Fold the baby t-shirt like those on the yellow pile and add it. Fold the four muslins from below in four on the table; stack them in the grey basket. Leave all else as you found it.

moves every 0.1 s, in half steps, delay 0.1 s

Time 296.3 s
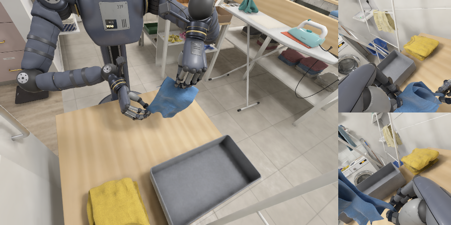C551 R490616346591538482480500402000t515536624i521551625m504551626r487553622l472554610e373614373 L515579349483598498489500599000t515464624i521450626m504451626r487453621l473451609e552574436

Rt500505500r500495500
Rt500506500i500496499
Rt500507500
Rt500508499m500499500
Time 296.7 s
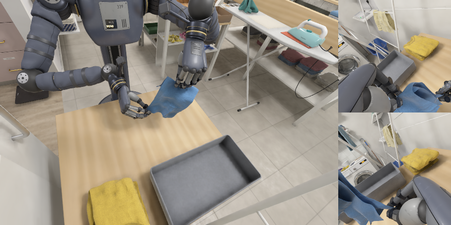C551 R490616346591538482480500402000t515539625i521550626m504547625r487547622l472549610e373614373 L515579349483598498489500599000t515464624i521450626m504451626r487453621l473451609e552574436

Ri500498499
Rt502520492i499489496m501495498
Rt504534483i498481492m501491495
Rt506542474i497475487m501488493
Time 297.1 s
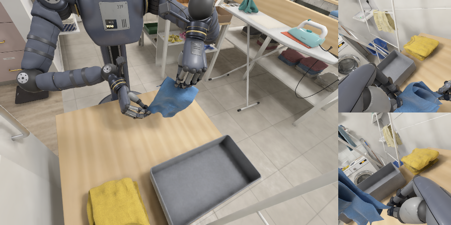C551 R490616346591538482480500402000t514543625i522551626m504547626r487547622l472549610e373614373 L515579349483598498489500599000t515464624i521450626m504451626r487453621l473451609e552574436

hold
R500500502t507538476i497475487
hold
Rm500489493
